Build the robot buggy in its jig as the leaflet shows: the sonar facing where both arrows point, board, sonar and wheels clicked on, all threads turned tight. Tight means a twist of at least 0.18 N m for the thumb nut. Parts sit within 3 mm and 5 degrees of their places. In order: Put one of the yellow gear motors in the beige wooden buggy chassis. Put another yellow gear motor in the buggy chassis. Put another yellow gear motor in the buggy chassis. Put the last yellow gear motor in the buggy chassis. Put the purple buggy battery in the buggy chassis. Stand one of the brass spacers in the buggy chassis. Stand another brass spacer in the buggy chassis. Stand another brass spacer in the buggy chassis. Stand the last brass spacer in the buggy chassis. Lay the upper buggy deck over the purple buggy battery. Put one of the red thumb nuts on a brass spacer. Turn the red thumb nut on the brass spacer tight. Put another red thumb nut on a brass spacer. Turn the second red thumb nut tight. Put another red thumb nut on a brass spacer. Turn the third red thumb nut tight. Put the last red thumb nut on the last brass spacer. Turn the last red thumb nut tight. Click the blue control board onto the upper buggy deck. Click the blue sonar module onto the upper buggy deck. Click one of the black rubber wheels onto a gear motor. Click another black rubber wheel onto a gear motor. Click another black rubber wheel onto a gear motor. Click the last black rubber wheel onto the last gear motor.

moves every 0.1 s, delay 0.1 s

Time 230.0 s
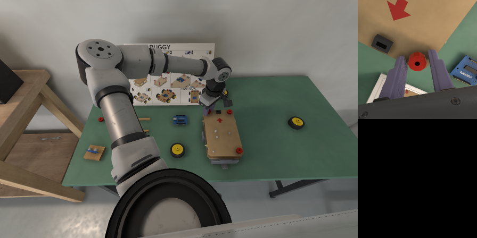C555 R535638362500600500435500424031e457551328 E493554

R499500500500445500500
R499500500500463500500
R500500500500484500500
hold
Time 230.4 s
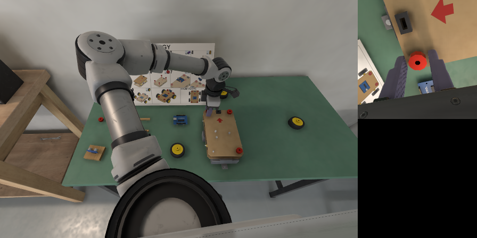C555 R535638362499600500500500400031e458547327 E493554

hold
hold
R500500500500500500483
hold
hold
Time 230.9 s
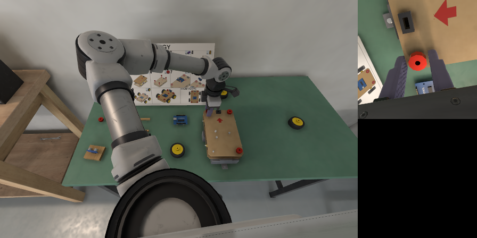C555 R535638362499600500503500400030e458547328 E493554

hold
hold
hold
R500500500500513500500
R500500500500534500500
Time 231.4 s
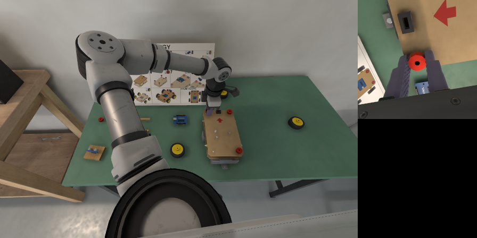C555 R535638362499600500503500400022e458547328 E493554

R500500500500552500500
R500500500500559500500
R500500500500560500500
R500500500499559500500
